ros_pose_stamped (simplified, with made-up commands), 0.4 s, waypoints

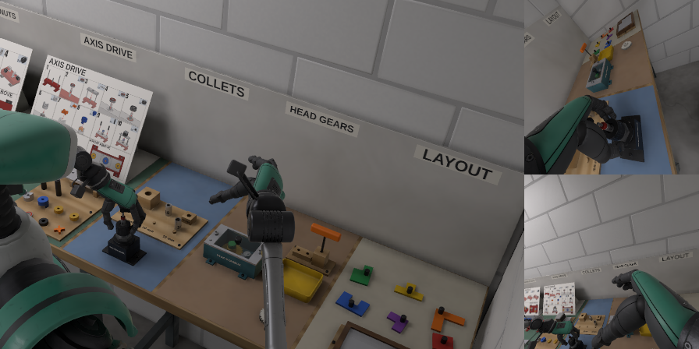R 431 -43 483, -4 85 -52, 94 21 27, 96, tips 15 -12 123, 21 106 124, 4 106 125, -13 107 122, -28 104 102. L 403 363 94, -1 1 -100, -78 62 1, 43, tips 16 -18 124, 23 -76 126, 6 -76 125, -10 -40 66, -22 -39 59. Base. Camera -178 -760 1148, 57 60 -57, 77 -63 10
right_pose: {position: {x: 0.4312, y: -0.0428, z: 0.4829}, orientation: {x: -0.492, y: -0.721, z: -0.389, w: 0.295}}
right_gripper: {position: 0.0960}
right_thumb: {thumb_x: 0.0149, thumb_y: -0.0121, thumb_z: 0.1231}
right_index: {index_x: 0.0211, index_y: 0.1057, index_z: 0.1242}
right_middle: {middle_x: 0.0039, middle_y: 0.1063, middle_z: 0.1253}
right_ring: {ring_x: -0.0125, ring_y: 0.1067, ring_z: 0.1216}
right_little: {little_x: -0.0281, little_y: 0.1044, little_z: 0.1022}
left_pose: {position: {x: 0.4031, y: 0.3631, z: 0.0944}, orientation: {x: 0.434, y: -0.901, z: -0.007, w: 0.000}}
left_gripper: {position: 0.0431}
left_thumb: {thumb_x: 0.0156, thumb_y: -0.0178, thumb_z: 0.1242}
left_index: {index_x: 0.0234, index_y: -0.0759, index_z: 0.1259}
left_middle: {middle_x: 0.0059, middle_y: -0.0758, middle_z: 0.1254}
left_ring: {ring_x: -0.0096, ring_y: -0.0400, ring_z: 0.0659}
left_little: {little_x: -0.0216, little_y: -0.0386, little_z: 0.0594}
base: {forward: 0.0000, left: 0.0000, turn_left: 0.000}

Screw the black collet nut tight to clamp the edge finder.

right_pose: {position: {x: 0.4315, y: -0.0428, z: 0.4828}, orientation: {x: -0.492, y: -0.721, z: -0.389, w: 0.294}}
right_thumb: {thumb_x: 0.0149, thumb_y: -0.0120, thumb_z: 0.1231}
left_pose: {position: {x: 0.4035, y: 0.3623, z: 0.0953}, orientation: {x: 0.628, y: -0.778, z: -0.004, w: -0.002}}
left_thumb: {thumb_x: 0.0154, thumb_y: -0.0176, thumb_z: 0.1245}
left_index: {index_x: 0.0234, index_y: -0.0758, index_z: 0.1259}
left_middle: {middle_x: 0.0058, middle_y: -0.0764, middle_z: 0.1253}
left_ring: {ring_x: -0.0096, ring_y: -0.0399, ring_z: 0.0662}
left_little: {little_x: -0.0214, little_y: -0.0386, little_z: 0.0596}
base: {forward: -0.0001, left: 0.0000, turn_left: 0.000}
